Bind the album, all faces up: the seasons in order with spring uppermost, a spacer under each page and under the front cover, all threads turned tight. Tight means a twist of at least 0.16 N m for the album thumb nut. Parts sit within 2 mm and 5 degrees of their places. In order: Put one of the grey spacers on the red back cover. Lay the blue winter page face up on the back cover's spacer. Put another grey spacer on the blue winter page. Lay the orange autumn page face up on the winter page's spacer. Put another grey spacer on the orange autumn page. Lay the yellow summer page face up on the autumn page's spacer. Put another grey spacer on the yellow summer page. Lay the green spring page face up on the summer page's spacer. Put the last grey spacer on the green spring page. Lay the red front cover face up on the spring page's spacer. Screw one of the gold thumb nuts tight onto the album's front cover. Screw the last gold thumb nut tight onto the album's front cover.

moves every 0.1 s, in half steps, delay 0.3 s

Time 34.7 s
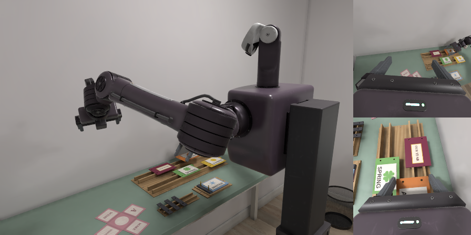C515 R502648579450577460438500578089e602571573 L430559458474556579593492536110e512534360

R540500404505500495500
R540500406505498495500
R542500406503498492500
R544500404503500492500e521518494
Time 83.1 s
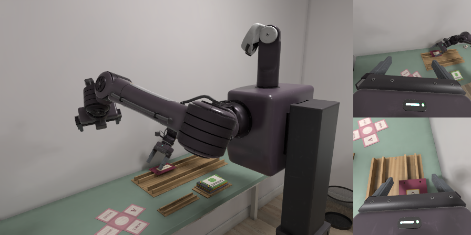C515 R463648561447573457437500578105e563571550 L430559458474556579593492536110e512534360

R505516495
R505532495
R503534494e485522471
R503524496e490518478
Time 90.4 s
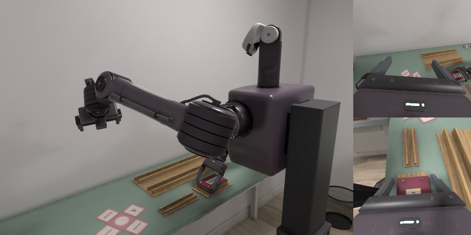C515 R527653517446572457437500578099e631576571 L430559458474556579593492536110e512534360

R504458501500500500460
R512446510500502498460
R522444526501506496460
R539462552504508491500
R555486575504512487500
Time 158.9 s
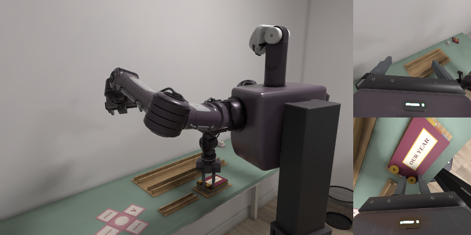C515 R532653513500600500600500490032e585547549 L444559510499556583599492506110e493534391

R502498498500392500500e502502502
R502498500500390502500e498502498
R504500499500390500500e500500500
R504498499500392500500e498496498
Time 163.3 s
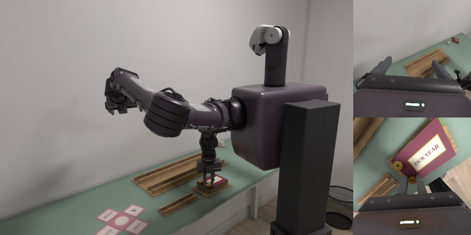C515 R532653513500600500600500496022e589559552 L444559510499556583599492506110e493534391

R502500498500608500500e498504498
R502500498500608500500e498504498
R502500498500608500500e496496497
R502500498500610500510e496502497
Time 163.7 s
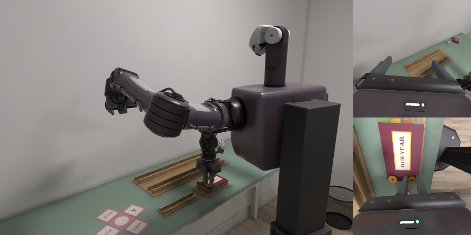C515 R532653513500600500564500423022e588559552 L444559510499556583599492507110e493534391

R502498498500610500500
R502498498500594502500e500504500
R502500500500516500500
R502498500500434500500e485468491
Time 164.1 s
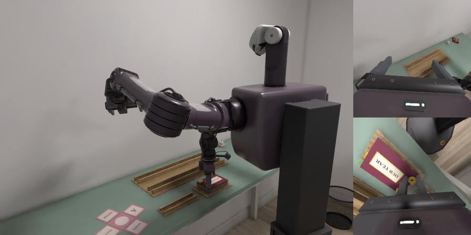C515 R532653513500600500486500401022e588559552 L444559510499556583599492507110e493534391

R502498498500398500500
R504498499500390500500
R504500499500390500500
R502498498500392500500
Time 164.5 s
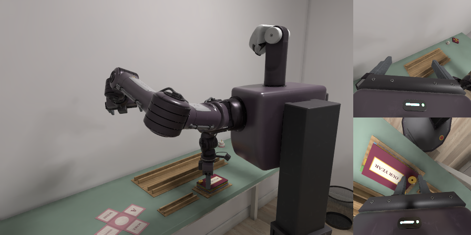C515 R532653513500600500503500400032e587555551 L444559510499556583599492507110e493534391

R502498498500392500500
R502498500500392502500
R502498500500392502500e497490495
R502498498500390500500e498498498
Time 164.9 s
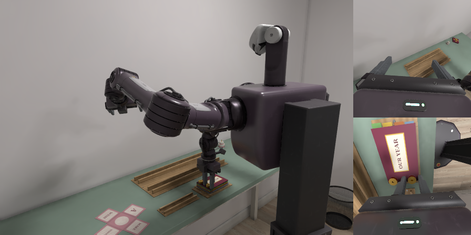C515 R532653513500600500576500435032e585548549 L444559510499556583599492507110e493534391

R504500499500390500500e500504500
R504498499500392500500e495500495
R502498498500392500500e496500497
R502500498500390500500e496506497
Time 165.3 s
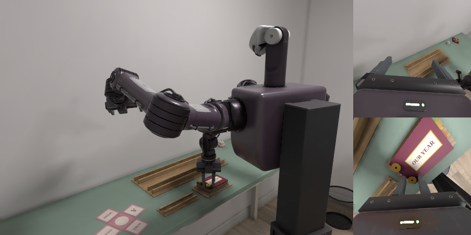C515 R532653513500600500600500503032e585546549 L444559510499556583599492506110e493535391

R502500498500392500500e496502497
R502498500500392502500e498498498
R502498500500390502500e497500495
R504498499500390500500e500502500
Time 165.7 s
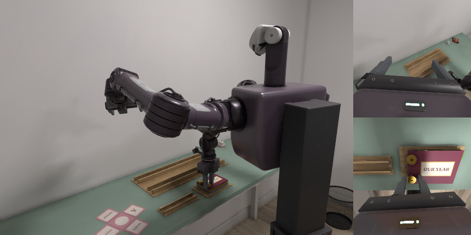C515 R532653513500600500557500582032e585546549 L444559510499556583599492507110e493534391

R502498498500392500500e496504497
R502500498500392500500e496504497
R502500498500392500500e495498495
R504498499500390500500e500500500
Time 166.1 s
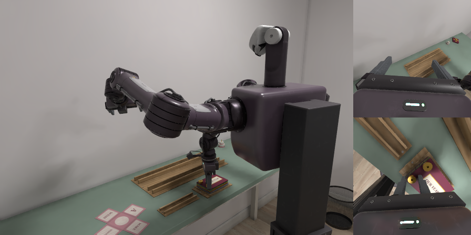C515 R532653513500600500487500599032e585546549 L444559510499556583599492506110e493535391

R502498500500390502500e500504500
R502498500500392500500e496500497
R502498498500392500500e496502497
R502500498500392500487
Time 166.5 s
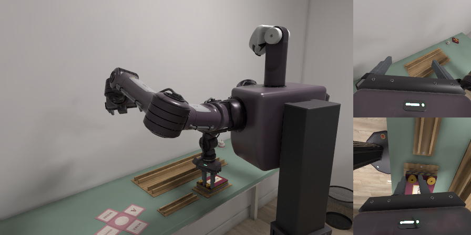C515 R532653513500600500413500549032e585547549 L444559510499556583599492507110e493535391

R504500499500390500500
R502498498500398500500
R502498498500438500500
hold
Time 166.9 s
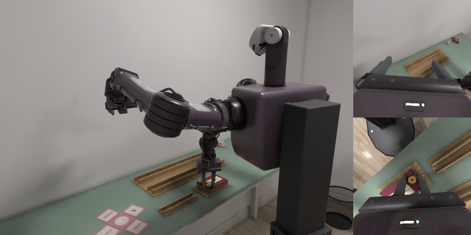C515 R532653513500600500405500468032e584543547 L444559510499556583599492506110e493534391

R504498501500498502500
hold
R502498500500500500496
hold
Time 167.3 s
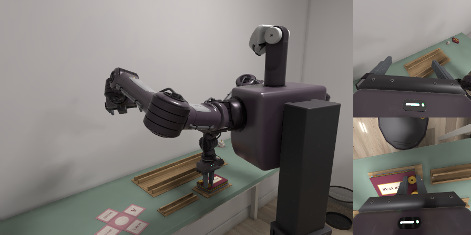C515 R532653513500600500418500443022e583540546 L444559510499556583599492507110e493534391

hold
R502498498500546500500e506522511
R502498498500592500500
R502498498500608500500
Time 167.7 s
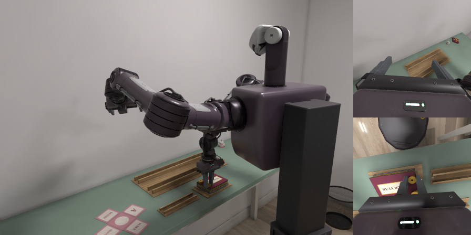C515 R532653513500600500418500443022e583540546 L444559510499556583599492506110e493534391

R502498498500608500500
R502498498500608502500
R502498498500610502500
R502498498500610500500
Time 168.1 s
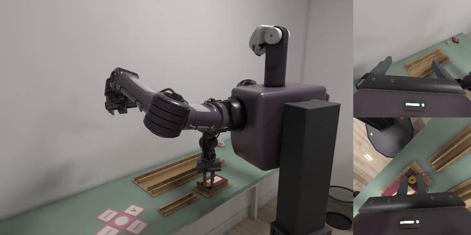C515 R532653513500600500400500505022e585546549 L444559510499556583599492506110e493535391

R502500498500608500500
R502498498500608500500
R504498499500608500500e502518500
R502498498500608500500e502506500
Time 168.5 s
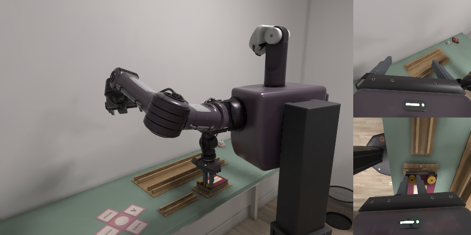C515 R532653513500600500445500584022e588557552 L444559510499556583599492506110e493535391

R502498498500610500500e496498497
R502498498502610500500
R502498498502610500500e498502498
R502498500500608500500e496496497
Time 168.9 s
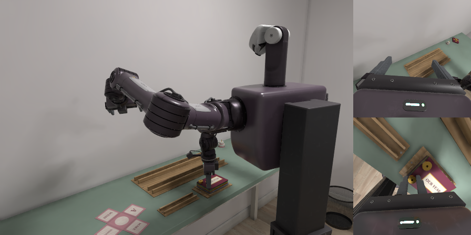C515 R532653513500600500525500597022e588559552 L444559510499556583599492506110e493535391

R504498501500608500500e494492497
R504498499502610500500e496498497
R502498498502610500500e498504498
R502498498500608500500e496496497
